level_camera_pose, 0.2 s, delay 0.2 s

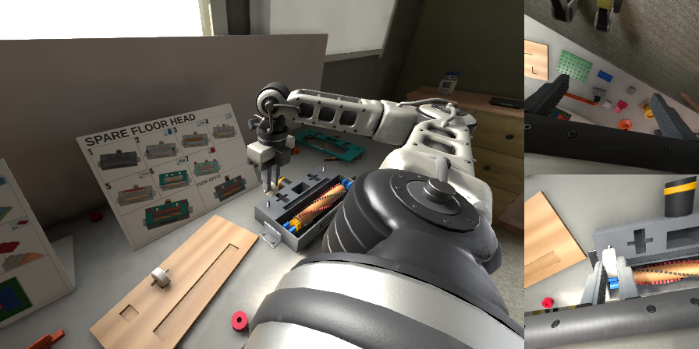R 21 325 428, -1 100 0, 71 1 70, 16. L -269 110 -155, 0 100 0, -51 0 -86, 110. Base. Head -59 35. Camera 455, 0 57 82, 100 0 0
R505581357499600500571501570016 L433528211500600500449500414110 B500500500 E500500

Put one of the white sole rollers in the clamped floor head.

R515588366500600499574501568013
